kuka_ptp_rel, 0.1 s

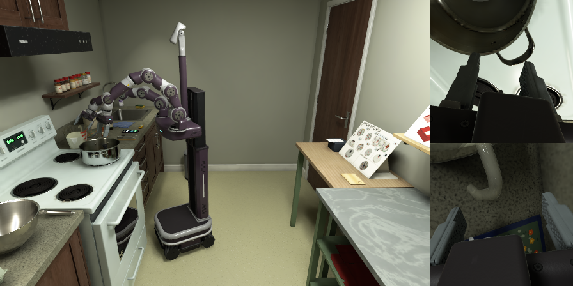R joints 33 61 20 33 41 47 -130, 662 -456 172, 59 19 -79, 79 -36 50, 94. L joints -3 16 24 84 6 42 -150, 535 143 282, 26 -9 -96, -49 85 -20, 50. Torso joints 791. Base. Camera 590 1860 808, -41 -84 -35, -90 44 0

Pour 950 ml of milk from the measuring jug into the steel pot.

R: PTP_REL {A1 -0.96, A2 -2.38, A3 1.28, A4 1.57, A5 -0.41, A6 -0.77, A7 0.21}
R: GRIP(54.0)
L: PTP_REL {A1 0.08, A2 -0.02, A3 0.02, A4 0.03, A5 0.07, A6 -0.03, A7 -0.12}
